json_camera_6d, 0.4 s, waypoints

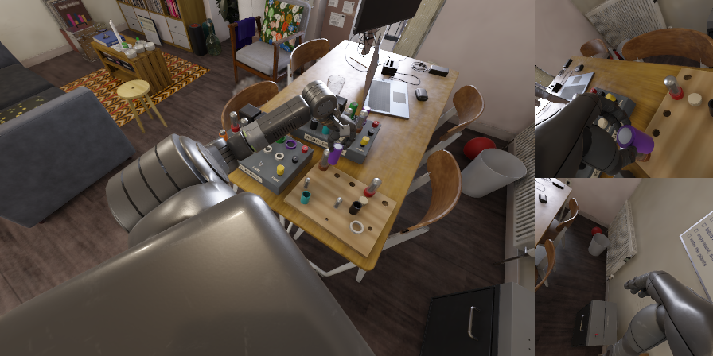R 597 40 112, 0 58 81, 85 -44 31, 96, tips 15 -12 123, 21 106 124, 4 106 125, -13 107 122, -28 104 102. L 231 -103 703, 1 58 81, -93 31 -21, 27, tips 15 -27 124, 23 -69 125, 6 -68 124, -10 -43 56, -22 -42 51. Base. Head 58 54. Camera 1452, 0 -58 -82
{"right": {"position": [0.597, 0.040, 0.112], "rotation": [-0.533, -0.688, 0.493, 0.846, -0.436, 0.306], "gripper": 0.096, "thumb": [0.015, -0.012, 0.123], "index": [0.021, 0.106, 0.124], "middle": [0.004, 0.106, 0.125], "ring": [-0.013, 0.107, 0.122], "little": [-0.028, 0.104, 0.102]}, "left": {"position": [0.231, -0.103, 0.703], "rotation": [0.373, 0.755, -0.540, -0.928, 0.307, -0.212], "gripper": 0.027, "thumb": [0.015, -0.027, 0.124], "index": [0.023, -0.069, 0.125], "middle": [0.006, -0.068, 0.124], "ring": [-0.010, -0.043, 0.056], "little": [-0.022, -0.042, 0.051]}, "base": [0.000, 0.000, 0.000], "head": [1.008, 0.950]}

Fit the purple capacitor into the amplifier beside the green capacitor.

{"right": {"position": [0.597, 0.039, 0.112], "rotation": [-0.533, -0.688, 0.493, 0.846, -0.436, 0.307], "gripper": 0.096, "thumb": [0.015, -0.012, 0.123], "index": [0.021, 0.106, 0.124], "middle": [0.004, 0.106, 0.125], "ring": [-0.013, 0.107, 0.122], "little": [-0.028, 0.104, 0.102]}, "left": {"position": [0.158, -0.174, 0.727], "rotation": [0.374, 0.755, -0.539, -0.928, 0.305, -0.215], "gripper": 0.012, "thumb": [0.018, -0.057, 0.113], "index": [0.021, -0.053, 0.120], "middle": [0.006, -0.054, 0.119], "ring": [-0.011, -0.042, 0.056], "little": [-0.021, -0.041, 0.052]}, "base": [0.000, 0.000, 0.000], "head": [1.008, 0.950]}
